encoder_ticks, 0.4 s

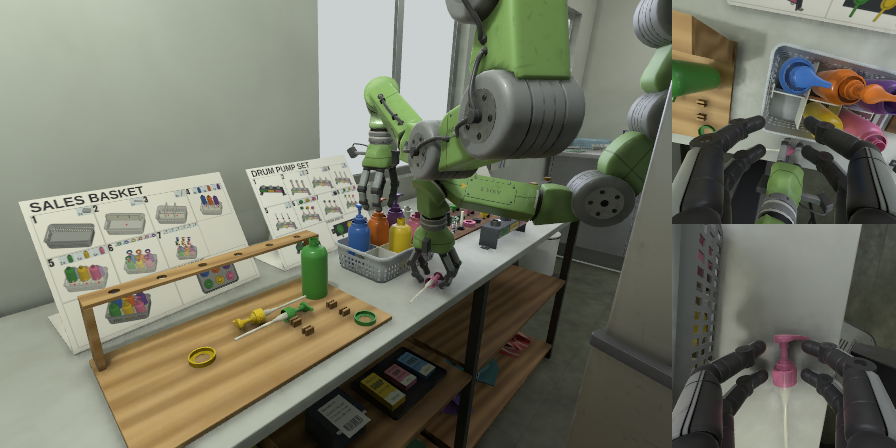R joints -45 -6 22 81 124 125 -30, 370 16 862, 10 -19 -98, -88 -48 0, 38, tips 19 -27 147, 18 27 146, -18 27 146, -18 -27 146. L joints -11 -17 75 55 119 148 -108, 483 118 1038, 0 1 -100, 51 -86 0, 41, tips 19 28 146, 18 -28 146, -18 -29 146, -18 29 146. Torso joints 838. Base. Camera -284 589 1276, 86 -40 -31, -42 -91 0
1537,1979,2299,2973,3454,3475,1711,38,19,-27,147,18,27,146,-18,27,146,-18,-27,146,1918,1859,2898,2672,3404,3736,814,41,19,28,146,18,-28,146,-18,-29,146,-18,29,146,838,0,0,2048

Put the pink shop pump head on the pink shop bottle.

1537,1978,2299,2975,3455,3473,1713,28,19,-22,147,18,22,146,-18,23,146,-18,-22,146,1918,1859,2898,2672,3404,3736,814,40,19,27,146,18,-28,146,-18,-29,146,-18,29,146,838,0,0,2048
